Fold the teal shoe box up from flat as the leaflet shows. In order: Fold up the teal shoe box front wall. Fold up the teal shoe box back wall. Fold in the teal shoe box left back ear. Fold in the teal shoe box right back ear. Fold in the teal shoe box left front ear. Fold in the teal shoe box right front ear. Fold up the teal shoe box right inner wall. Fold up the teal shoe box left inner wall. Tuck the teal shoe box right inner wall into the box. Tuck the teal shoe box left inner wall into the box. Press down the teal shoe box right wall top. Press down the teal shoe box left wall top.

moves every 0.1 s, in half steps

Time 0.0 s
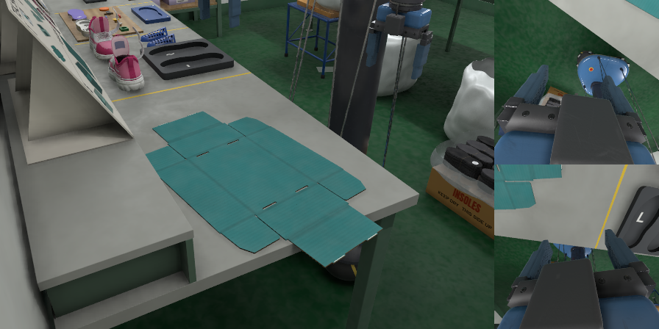C534 R482591540500600500425500566094e514556609 L578598479500600500425500566094e603561552

hold
B501502499
B505507497
B511514493
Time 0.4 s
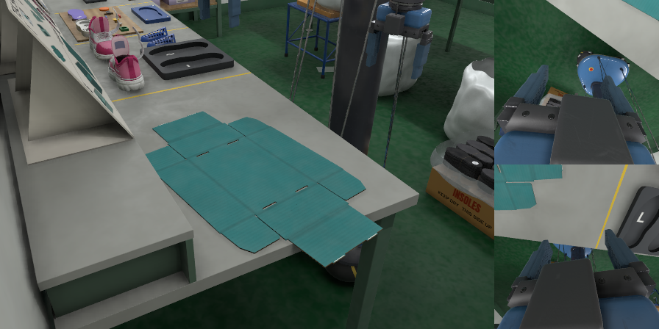C534 R482590539500600500425500567094e514556608 L578598477500600500425500567094e603561550

B516521490
B520527487
B524532484
B529537481
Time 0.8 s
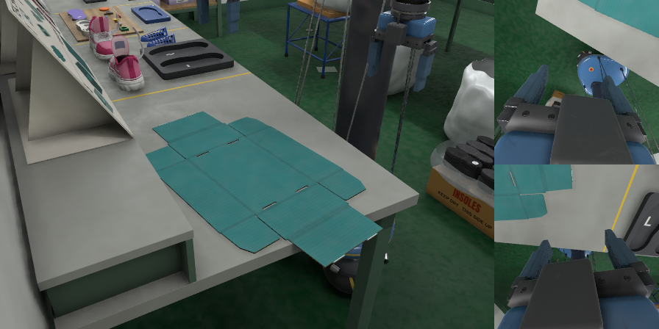C534 R481590527500600500428500570094e517556597 L575598461500600500428500570094e603561535

B532541480
B534544478
B535546477
B537547477
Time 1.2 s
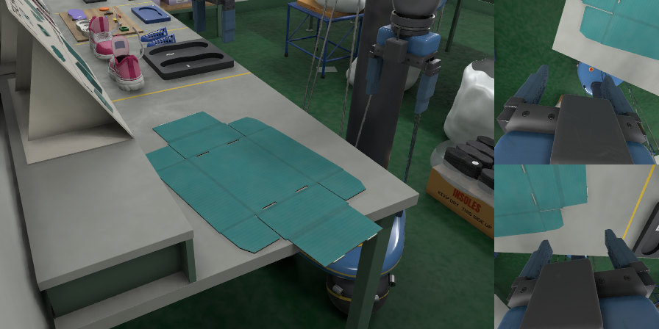C534 R480590510500600500433500575094e520556577 L568598438500600500433500575094e602561510

B536547477
B536546477
B534544478
L499498503 B532541479
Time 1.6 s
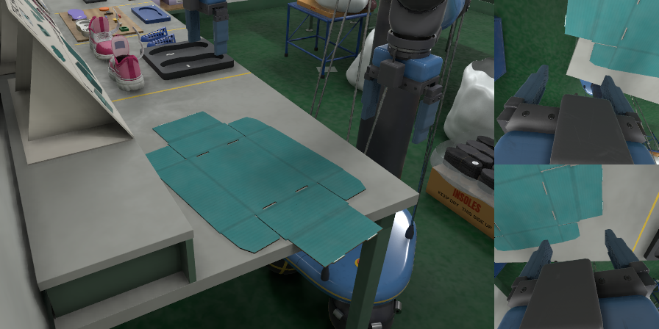C534 R477591492500600501439500579094e521556556 L560598413500600500439500579094e599561484

B529537481
B525533484
B521528486
B516522489
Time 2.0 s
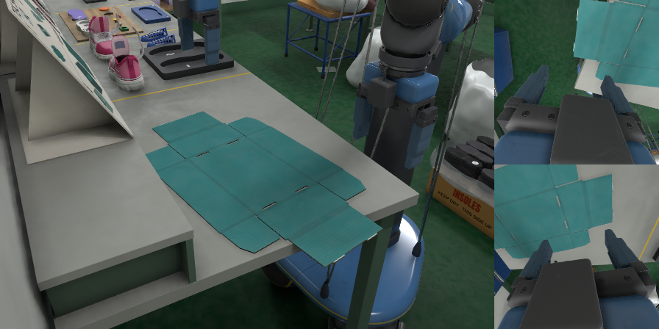C534 R474591480500600501443500582094e521556541 L553598397500600500443500582094e595561464

B511515493
B506508496
hold
hold
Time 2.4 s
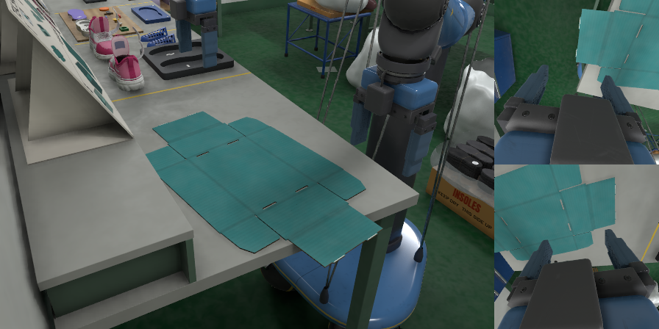C534 R473591477500600501443500582094e521556536 L552598394500600500443500582094e594561459

hold
hold
hold
hold
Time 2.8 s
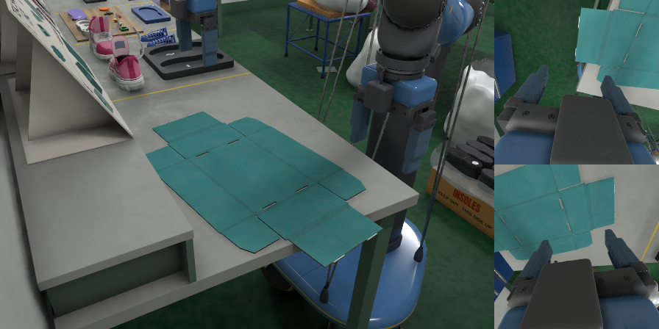C534 R473591478500600500443500582094e521556537 L552598395500600500443500582094e594561459

hold
hold
hold
hold
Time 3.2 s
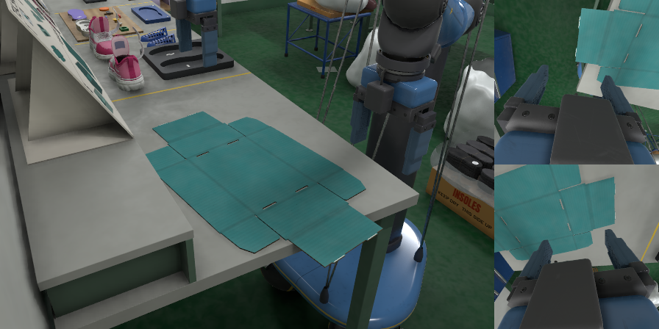C534 R473591478500600500443500582094e521556536 L552598395500600500443500582094e594561459

R500508500e500510500 L500508500e500510500
R500524500e500524500 L500524500e500524500
R500534500e500536500 L500536500e500536500
R500534500e500534500 L500534500e500536500
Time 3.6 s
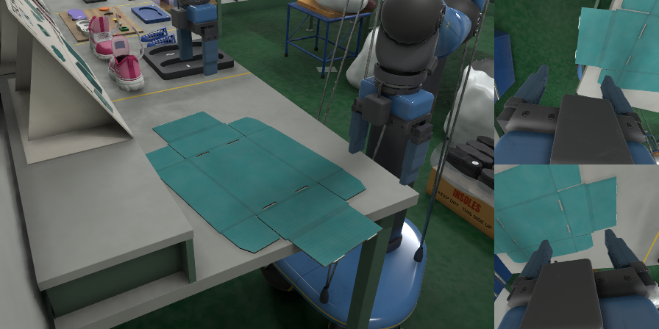C534 R473596478500600500443500582094e521561537 L552604395500600500443500582094e594565459

R500522500e499524498 L500520500e499524498
R500506500
hold
hold
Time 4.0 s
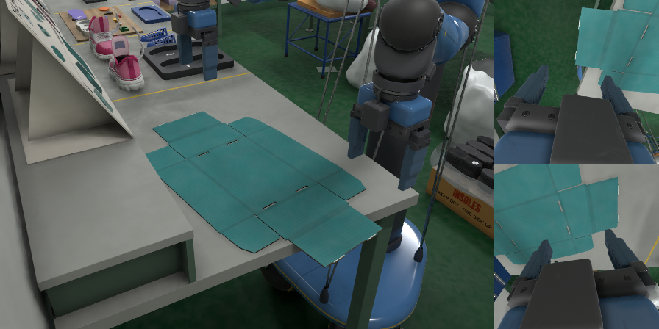C534 R473598478500600500443500582094e521564536 L552605395500600500443500582094e594568459

hold
hold
R525514501499484498488 L478508518504516503488
R552528501497466499476 L455516536508534507476
